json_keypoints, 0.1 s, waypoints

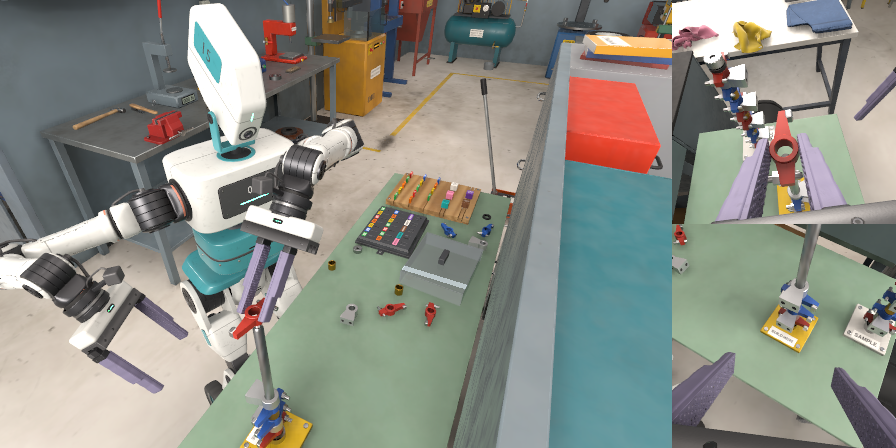R 389 -371 255, 42 41 -81, 70 -72 0, 110. L 539 -243 420, 26 -64 -72, -93 -37 0, 31. Base. Camera 967 -444 917, -61 54 -58, 67 75 0
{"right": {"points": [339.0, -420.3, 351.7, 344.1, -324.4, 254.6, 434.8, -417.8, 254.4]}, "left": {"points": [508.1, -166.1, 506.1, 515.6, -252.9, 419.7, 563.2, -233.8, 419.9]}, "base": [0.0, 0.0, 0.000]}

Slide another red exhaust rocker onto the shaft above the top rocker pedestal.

{"right": {"points": [338.9, -420.4, 351.7, 344.0, -324.5, 254.7, 434.6, -417.9, 254.5]}, "left": {"points": [508.8, -164.9, 488.3, 531.0, -246.0, 402.0, 549.6, -238.5, 402.1]}, "base": [0.0, -0.1, 0.000]}
